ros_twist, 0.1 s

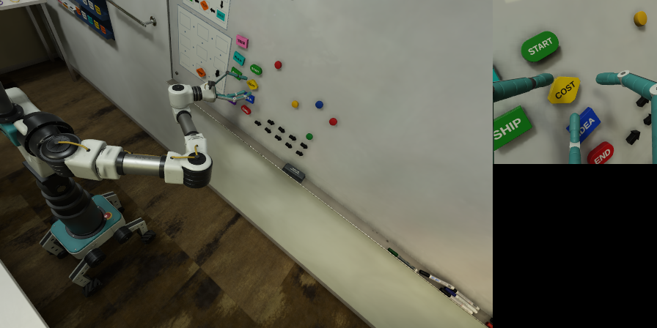R 749 -365 1153, 86 -51 3, -26 -49 -83, 64, tips 0 -38 199, 33 19 199, -33 19 200. Base. Camera -44 -821 1819, 56 24 -79, 60 -78 19

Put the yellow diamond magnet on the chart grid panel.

twist: {linear: {x: 0.061, y: -0.029, z: 0.002}, angular: {x: 0.00, y: 0.00, z: 0.00}}
gripper: {position: 0.064}
thumb: {thumb_x: 0.000, thumb_y: 0.000, thumb_z: 0.000}
index: {index_x: 0.000, index_y: 0.000, index_z: 0.000}
middle: {middle_x: 0.000, middle_y: 0.000, middle_z: 0.000}
cmd_vel: {linear: {x: 0.000, y: 0.000}, angular: {z: 0.00}}
